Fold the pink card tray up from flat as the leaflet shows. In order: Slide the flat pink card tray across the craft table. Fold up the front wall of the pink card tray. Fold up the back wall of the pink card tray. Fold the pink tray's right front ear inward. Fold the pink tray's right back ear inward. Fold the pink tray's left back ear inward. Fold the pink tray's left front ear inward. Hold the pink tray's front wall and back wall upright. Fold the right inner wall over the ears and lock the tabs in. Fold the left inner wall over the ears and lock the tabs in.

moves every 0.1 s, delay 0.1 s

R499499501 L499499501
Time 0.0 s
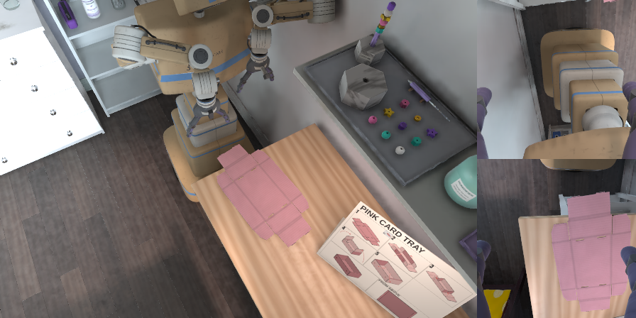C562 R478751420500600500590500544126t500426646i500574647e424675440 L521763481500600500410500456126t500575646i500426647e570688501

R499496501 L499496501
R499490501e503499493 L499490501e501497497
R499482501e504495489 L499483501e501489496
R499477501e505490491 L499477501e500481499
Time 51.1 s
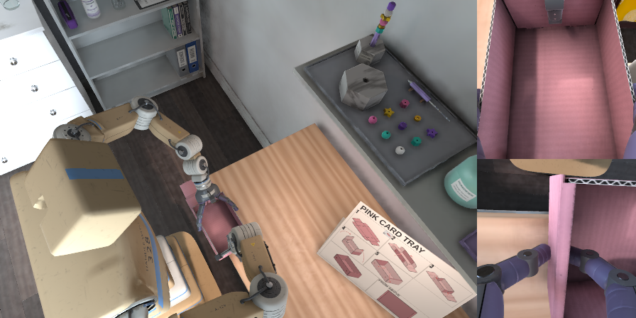C562 R503815328491599515449483584005t500488643i500510643e522717274 L487811356534574443414500449126t500580644i500421644e420741426

R500496497512500508500t500513495i500484493
R501497498513500508500t500514495i500482492e507506467
R501497498509500505500t500515494i500480490
Rt500516493i500477488
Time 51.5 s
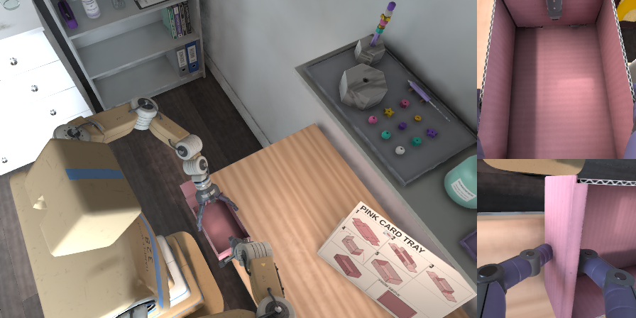C562 R503815328482594530451465580004t500490644i500511645e525720262 L487811356534574443414500449126t500580644i500421644e420740426

Rt500517492i500474486
Rt500518491i500473485
Ri500472484
R499497500t500519490i500471483
Rt500520490i500470482
hold
R499496500
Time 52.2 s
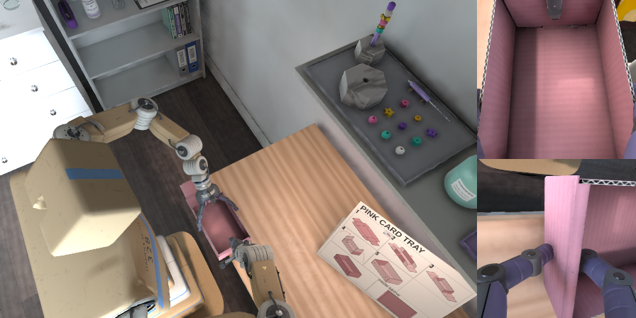C562 R503815328482594530451465580004t500490644i500511646e525720261 L487811356534574443414500449126t500580644i500421644e420740426

R499495501
hold
hold
hold
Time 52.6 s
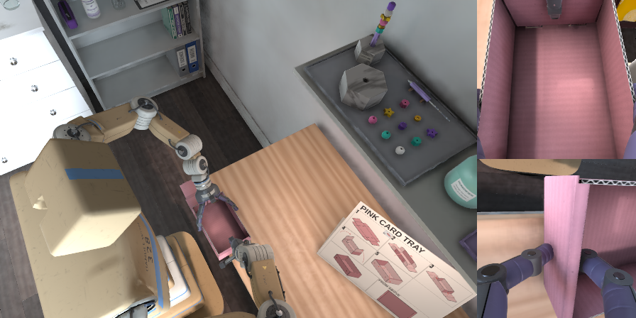C562 R503814328482594530451465580004t500490644i500510646e525719261 L487811356534574443414500449126t500580644i500421644e420740426

R498497500498500499500 L497494499t500494503i500508504
R498498501496500497500 L498484499t500487505i500520507
R498500501494500496500 L501476495t500479506i500535508
R499501500494500497500 L504474492499500499500t500472506i500545506e508488502
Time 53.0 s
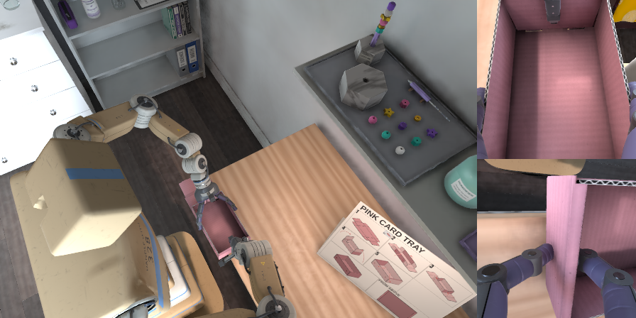C562 R503814329485596525450471582003t500491644i500510645e524718266 L487805356534575443414500448126t500575646i500427647e420738427

R499502498497500498500 L506483488t500473506i500543506
R500502498 L507491486499500499500i500542505
Rt500522487i500473484 L508496485498500498500
L509498483
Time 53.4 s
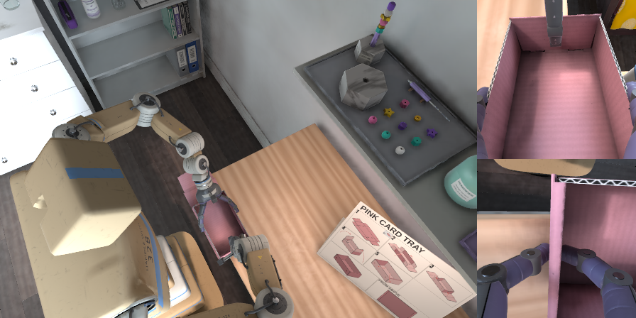C562 R503815328487597522450475583003t500488646i500507644e524718268 L489800351535574442415500448126t500574646i500429647e423737426

Rt500523487i500476486 L510499481498500498500
Ri500478488 L511501479497500498500t500471506i500543505
Ri500480489 L512504476
Ri500477486 L512507474498500498500
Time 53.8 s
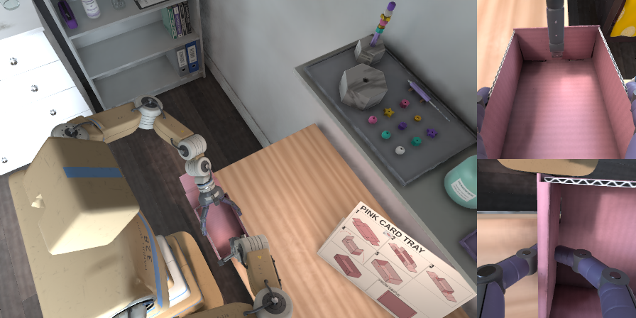C562 R504815327488597521450476583003t500484646i500503642e524718267 L492798347536572441415500448126t500574645i500429646e426737423

R500499499500500500500 L500499499500500500500
R500499499 L497501504
hold
Rt500523489i500473483
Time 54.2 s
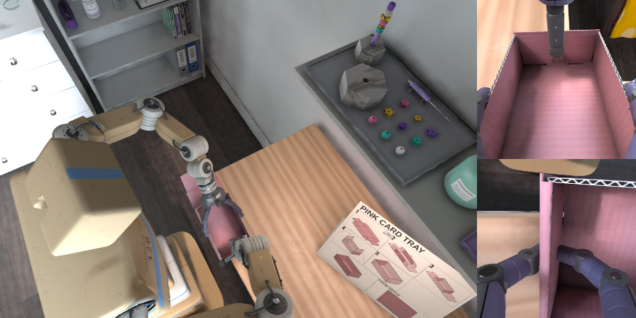C562 R505815326488597520450476583002t500486646i500505643e524718267 L493798347536572441415500448126t500573645i500429646e426737423

hold
R498499500 L498500500
R498499501 L496504503
R498499501501500501500 L494508507499500499500
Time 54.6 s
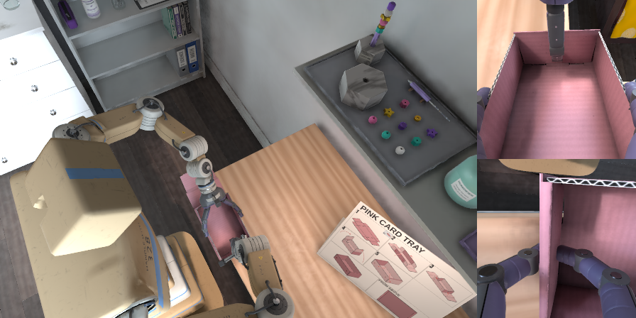C562 R504815327488597520450476583003t500486646i500505643e524718267 L492799347536572441415500448126t500573645i500429646e425738424

R497499501 L493512509
R497499501501500500500 L493514510499500499500
R498500501501500500500i500472481 L493515509499500499500
R498500500501500501500 L494514507
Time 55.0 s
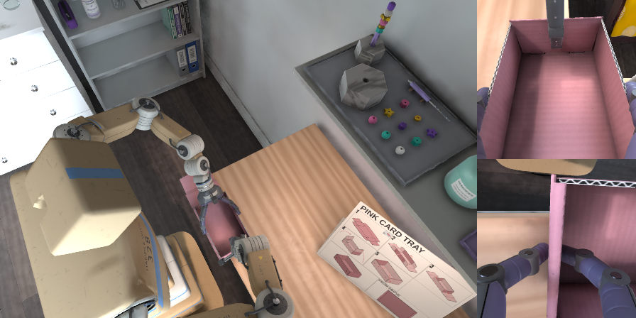C562 R504815328487597522450475583003t500487646i500507644e524718267 L490804352537570439415500448126t500573646i500429646e420741425

L496511505500500500500
R499500499t500520490 L497508503500500500500
L498505501
hold
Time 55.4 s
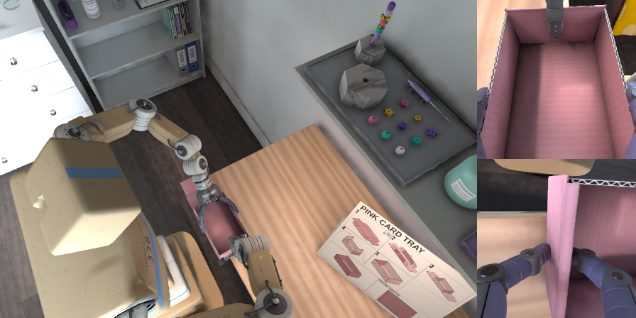C562 R503815328486597522450474583003t500489645i500508645e524718267 L489808354538569438414500448126t500573646i500429646e418742426

hold
Lt500475506i500539506
Lt500489504i500517505
Rt500518491i500469478 L500497499t500501500i500499500
L500491498t500502500i500498500
R499499499501500500500 L502482495t500504499i500497499
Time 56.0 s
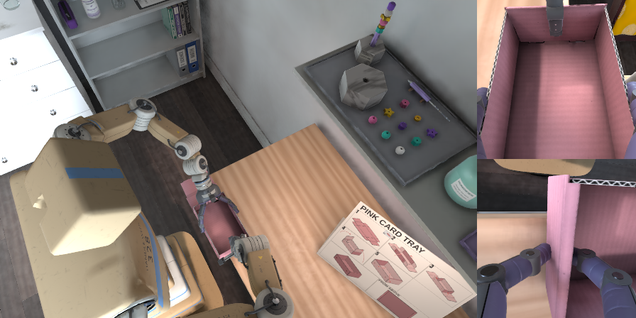C562 R504815328486597522450474583003t500489645i500508644e524718267 L489806353537569438415500448126t500576645i500425646e418742426

Rt500518492i500468478 L503478494t500506497i500494497e509488502
L501484496t500506496i500494497
Rt500519491i500468477 Lt500502498i500496498
L500498499
